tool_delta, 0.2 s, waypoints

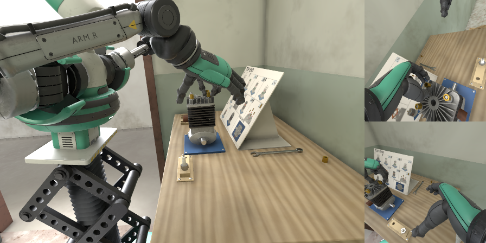R 50 96 474, -7 82 57, 99 0 14, 96, tips 15 -17 120, 21 111 121, 4 111 122, -13 112 119, -28 109 99. L 84 135 743, 0 100 1, -79 0 61, 20, tips 15 -29 124, 24 -64 125, 6 -64 125, -10 -40 66, -22 -39 59. Base. Camera 347, -3 30 95, 100 9 0

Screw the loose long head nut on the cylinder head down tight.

R500500500t500500500i500501499m500499501l500500501 L500500499500500449499t500500500i500499500m500500500r500500499l500500500 B500500500
